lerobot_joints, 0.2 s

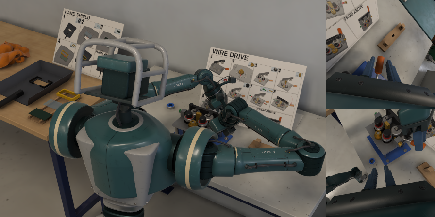R joints 75 64 -75 130 -99 61 8, 408 -139 155, 31 48 -82, 84 -54 1, 20. L joints 79 -8 -74 41 -86 67 -26, 570 -158 115, 1 -57 -82, -93 -30 20, 32. Torso joints 379. Base. Camera -995 -629 1268, 74 37 -56, 41 -91 -6
{"right_j1.pos": 75.3, "right_j2.pos": 64.4, "right_j3.pos": -75.4, "right_j4.pos": 130.2, "right_j5.pos": -98.9, "right_j6.pos": 60.8, "right_j7.pos": 8.1, "right_grip.pos": 18, "left_j1.pos": 78.5, "left_j2.pos": -7.8, "left_j3.pos": -74.2, "left_j4.pos": 41.2, "left_j5.pos": -85.8, "left_j6.pos": 67.2, "left_j7.pos": -26.1, "left_grip.pos": 29, "t1.pos": 379.5, "forward.pos": 0.0, "left.pos": 0.0, "turn_left.pos": 0.0}

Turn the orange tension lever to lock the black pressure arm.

{"right_j1.pos": 75.3, "right_j2.pos": 64.4, "right_j3.pos": -75.4, "right_j4.pos": 130.2, "right_j5.pos": -99.0, "right_j6.pos": 60.8, "right_j7.pos": 8.2, "right_grip.pos": 18, "left_j1.pos": 78.1, "left_j2.pos": -7.8, "left_j3.pos": -74.4, "left_j4.pos": 41.0, "left_j5.pos": -85.9, "left_j6.pos": 66.9, "left_j7.pos": -26.4, "left_grip.pos": 29, "t1.pos": 379.5, "forward.pos": -0.2, "left.pos": 0.0, "turn_left.pos": 0.0}
